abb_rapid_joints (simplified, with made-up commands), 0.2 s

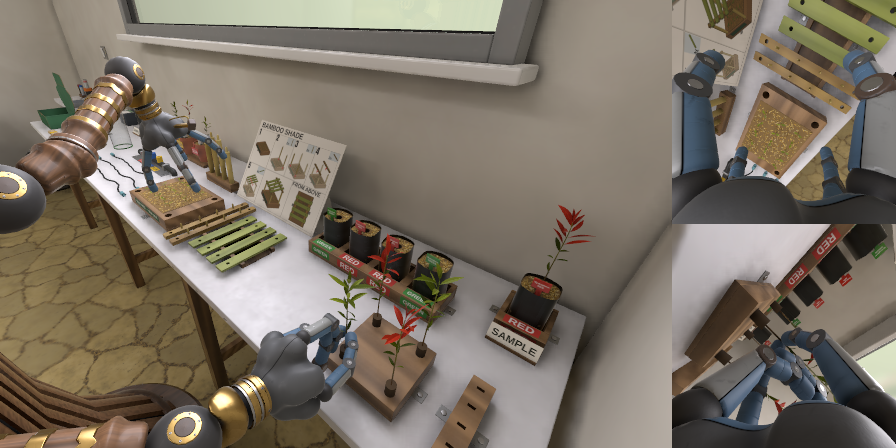R joints 1 -36 33 107 108 -32 -96, 443 -488 96, 98 0 -21, 21 0 98, 0, tips 0 34 115, 8 0 177, 0 -6 140, -11 0 179. L joints -89 40 109 135 -27 -100 32, 519 204 188, 32 -3 -95, -31 -95 -8, 195, tips 0 110 179, 110 0 179, 0 -110 179, -110 0 179. Torso joints 515. Base. Camera 150 -721 561, 64 56 -53, 67 -74 2
T_ROB_R: MoveAbsJ [0.8,-36.1,32.9,107.3,107.8,-31.9,-96.0], v10, fine, tool0;
T_ROB_R: g_MoveTo 0.0;
T_ROB_R: Set_thumb [0.0,34.4,115.2];
T_ROB_R: Set_index [8.0,0.0,177.2];
T_ROB_R: Set_middle [-0.1,-6.4,139.8];
T_ROB_R: Set_ring [-10.8,0.3,178.6];
T_ROB_L: MoveAbsJ [-89.3,40.1,108.6,134.6,-27.1,-99.8,31.7], v10, fine, tool0;
T_ROB_L: g_MoveTo 195.4;
T_ROB_L: Set_thumb [0.0,109.7,178.8];
T_ROB_L: Set_index [109.8,0.0,178.8];
T_ROB_L: Set_middle [0.0,-109.8,178.8];
T_ROB_L: Set_ring [-109.8,0.0,178.8];
Set_torso [515.3];
Set_base [0.0,0.0,0.0];

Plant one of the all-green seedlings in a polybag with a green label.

T_ROB_R: MoveAbsJ [0.7,-36.3,32.9,107.6,107.6,-31.7,-95.6], v10, fine, tool0;
T_ROB_R: Set_thumb [0.0,33.6,118.1];
T_ROB_R: Set_index [1.2,-0.1,173.3];
T_ROB_R: Set_middle [-0.1,-10.6,134.0];
T_ROB_R: Set_ring [-4.4,0.9,175.0];
Set_base [0.0,-0.2,0.0];
